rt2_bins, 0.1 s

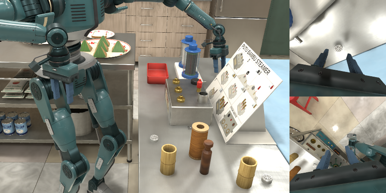R 302 -301 201, 0 0 -100, -99 -15 0, 47. L 451 620 54, 20 -3 -98, 14 99 0, 58. Base. Camera 1038 -844 676, -53 71 -47, 79 61 3

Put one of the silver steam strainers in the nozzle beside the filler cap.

0 128 128 128 128 128 128 146 128 128 128 128 128 128 120 128 128 128
